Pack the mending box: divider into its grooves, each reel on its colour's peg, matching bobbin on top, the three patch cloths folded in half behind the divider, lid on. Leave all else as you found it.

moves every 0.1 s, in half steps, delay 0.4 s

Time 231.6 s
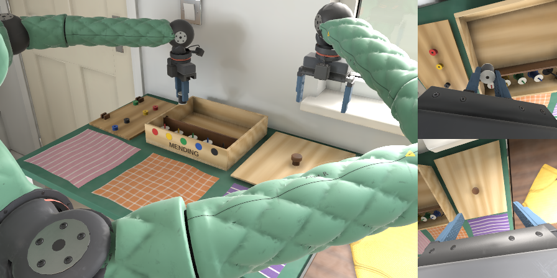C529 R574609491500600500585500447110e586572367 L478636559500600500554500416029e350576539

L550500423500524500500
L550500423500524500500e573500493
L548500423499524498500e579498491
L550498423499524498500e576500490
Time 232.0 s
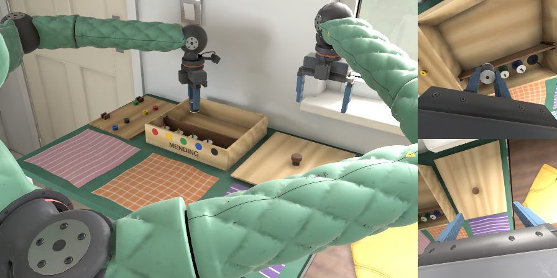C529 R574609491500600500585500447110e586572367 L489636543500600500538500407029e359575539

L548498423499524498500e580504488
L544502429500522500500e579504486
L540508435500520500500e574506486
L526520459500512500500
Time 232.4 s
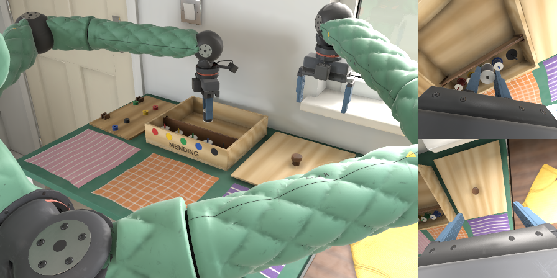C529 R574609491500600500585500447110e586572368 L500636527500600500521500402029e371575538

L509532481499506498500
L500532496
L497522499
L497512499500500500500
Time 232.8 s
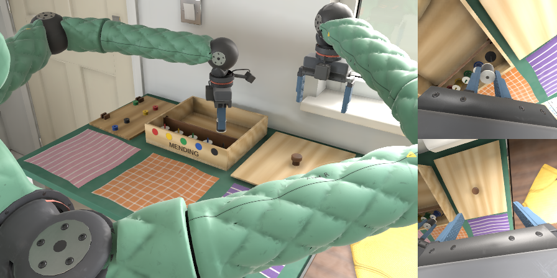C529 R574609491500600500585500447110e586572368 L510637513500600500506500400029e382574536

hold
hold
hold
L496504502
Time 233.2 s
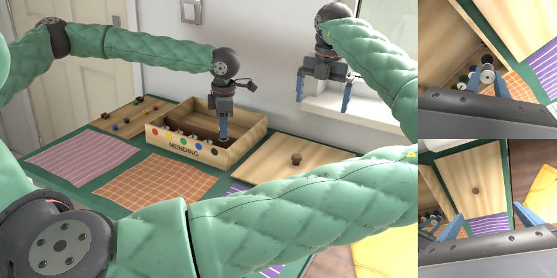C529 R573609491500600500585500447110e586572368 L510643511501600500504500400029e384578536

L496508502
L497512499
L497514499
L497516499
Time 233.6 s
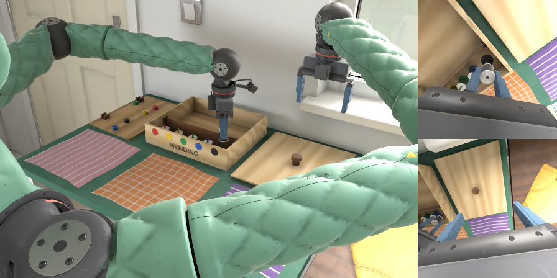C529 R574609491500600500585500447110e586572368 L511643511501600500504500400029e384578536

L497516499
L497520499
L497524499
L497526499
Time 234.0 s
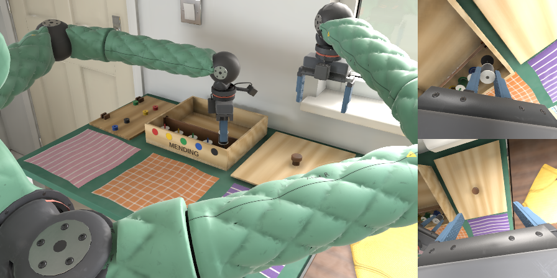C529 R574609491500600500585500447110e586572368 L510646512501600500504500400029e384579536

L497526499e526514495
L497528499e526514495
L498528501
L496524502
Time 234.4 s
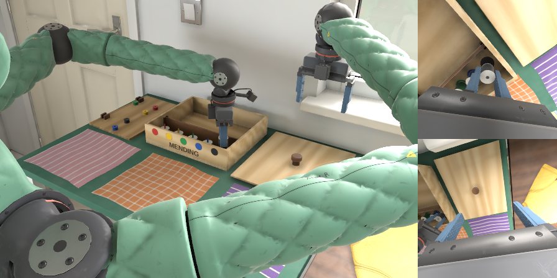C529 R574609491500600500585500447110e586572368 L510651511501600500504500400029e385582536

L496518500
L497508499
hold
hold
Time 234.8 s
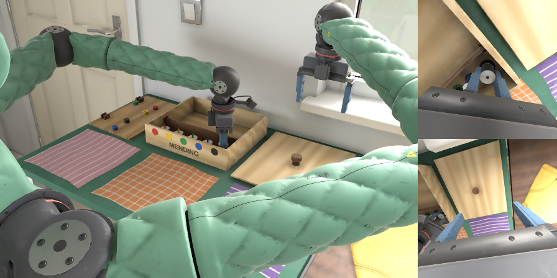C529 R574609491500600500585500447110e586572368 L511656512501600500504500400029e385584536

L497500499500500500510
hold
hold
hold
